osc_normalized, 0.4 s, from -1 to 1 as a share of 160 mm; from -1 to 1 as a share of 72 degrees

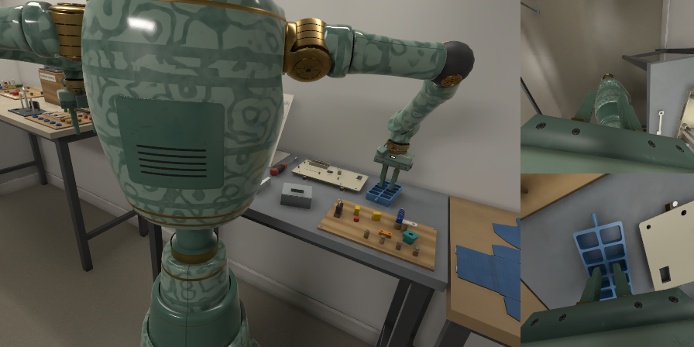R 259 -599 905, -1 0 -100, 63 78 0, 22. L 254 387 1023, 0 0 -100, 61 -79 0, 38. Base. Camera -655 -142 1332, 91 -3 -42, 1 -100 7

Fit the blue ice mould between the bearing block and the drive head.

[0.005, -0.002, -0.115, -0.005, -0.005, 0.004, 0.60, 0.000, 0.000, 0.000, 0.000, 0.000, 0.000, 0.31, 0.000, 0.000, 0.000]
